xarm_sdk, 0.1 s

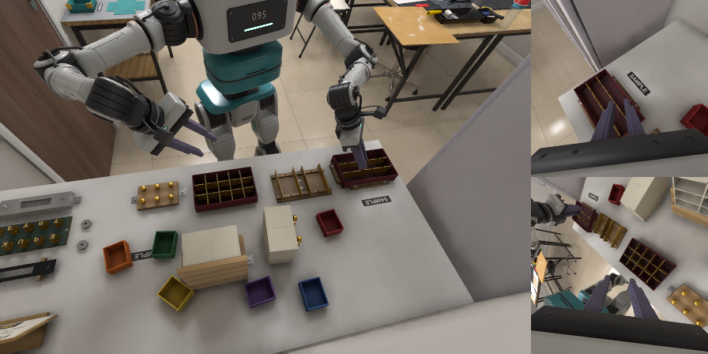R 399 -308 222, -5 57 -82, 8 -82 -57, 44. L 598 134 92, 39 34 -86, 66 -75 1, 22. Base. Camera 852 -423 744, -46 32 -83, 52 85 5
right.set_servo_cartesian([398.8, -307.7, 222.4, -145.1, -0.1, 5.5])
right.set_gripper_position(290)
left.set_servo_cartesian([597.7, 133.6, 91.9, 179.6, -31.1, 41.6])
left.set_gripper_position(144)
base.move(0.0, 0.0, 0.0)

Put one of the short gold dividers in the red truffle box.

right.set_servo_cartesian([399.1, -308.0, 222.1, -145.0, -0.1, 5.5])
left.set_servo_cartesian([593.7, 119.0, 94.7, 179.3, -31.3, 32.8])
base.move(0.1, 0.0, 0.0)
